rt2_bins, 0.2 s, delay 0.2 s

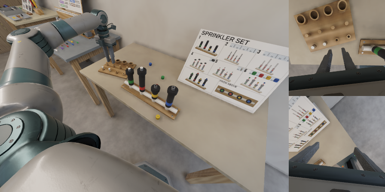R 603 -346 418, 0 0 -100, -83 -55 0, 128. L 617 580 138, -1 -1 -100, 0 -100 1, 35. Base. Camera 123 38 568, 56 30 -77, 48 -88 0

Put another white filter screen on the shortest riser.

0 128 128 128 128 128 128 0 130 138 103 128 128 128 186 128 128 128
